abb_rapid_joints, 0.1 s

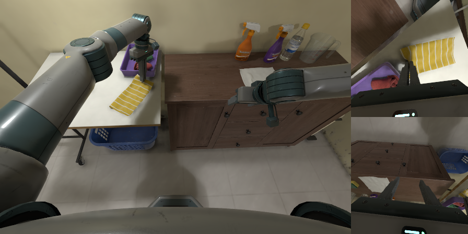R joints 97 57 -113 141 47 -76 -85, 525 -264 952, 50 -1 -86, 4 100 1, 70. L joints 80 4 -90 26 85 -95 -97, 765 175 865, -21 12 -97, -85 46 24, 4. Torso joints 730. Base. Head 0 56. Camera 128 -1 1443, 56 0 -83, 0 -100 0
T_ROB_R: MoveAbsJ [96.6,56.9,-112.9,141.1,47.2,-76.2,-84.9], vmax, fine, tool0;
T_ROB_R: g_MoveTo 70.3;
T_ROB_L: MoveAbsJ [80.4,4.3,-90.2,25.9,84.8,-94.6,-96.6], vmax, fine, tool0;
T_ROB_L: g_MoveTo 3.7;
Set_torso [730.4];
Set_base [0.0,0.0,0.0];
Set_head [0.0,56.0];

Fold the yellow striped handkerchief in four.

T_ROB_L: MoveAbsJ [80.4,4.9,-90.2,27.1,84.8,-94.6,-96.0], vmax, fine, tool0;
T_ROB_L: g_MoveTo 5.4;
Set_base [0.1,0.0,0.0];
Set_head [0.2,55.8];
